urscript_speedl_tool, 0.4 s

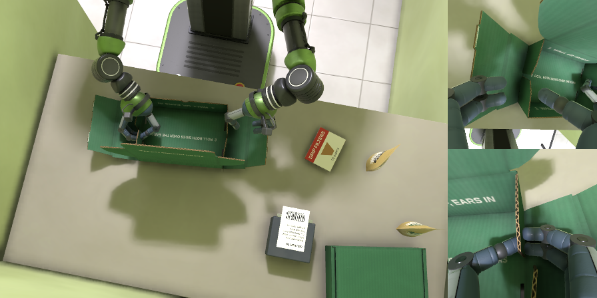R -253 1354 278, 0 67 -74, -100 5 4, 0, tips 0 -7 128, 12 8 129, -12 8 131. L 54 1240 286, -31 91 -29, -95 -32 -2, 39, tips 0 28 129, 12 -28 131, -12 -27 131. Base. Camera 1383, 0 98 18, 100 0 0

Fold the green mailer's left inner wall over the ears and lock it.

speedl(in_tool([0.000, -0.001, 0.000, 0.00, 0.00, 0.00]), a=5) # right
rq_move(254) # right
set_thumb([0.000, 0.000, 0.000]) # right
set_index([0.000, 0.000, 0.000]) # right
set_middle([0.000, -0.003, -0.003]) # right
speedl(in_tool([0.052, -0.049, -0.075, -0.20, 0.21, -0.08]), a=5) # left
rq_move(176) # left
set_thumb([0.000, 0.000, 0.000]) # left
set_index([0.000, 0.000, 0.000]) # left
set_middle([0.000, 0.000, 0.000]) # left
set_base([0.000, 0.000, 0.000])
